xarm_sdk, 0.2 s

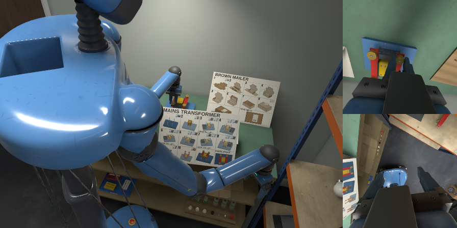R 590 -241 997, 0 0 -100, 0 -100 0, 94. L 499 484 967, 0 0 -100, -82 57 0, 22. Base. Camera -17 -650 1936, 31 69 -65, 93 -38 4
right.set_servo_cartesian([590.4, -241.1, 997.3, 180.0, 0.0, 0.0])
right.set_gripper_position(850)
left.set_servo_cartesian([499.1, 483.7, 967.1, -179.9, -0.2, -124.5])
left.set_gripper_position(202)
base.move(0.0, 0.0, 0.0)

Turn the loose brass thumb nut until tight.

right.set_servo_cartesian([590.4, -241.1, 997.4, 180.0, 0.0, 0.0])
left.set_servo_cartesian([499.4, 483.7, 967.7, -179.9, -0.1, -124.6])
left.set_gripper_position(337)
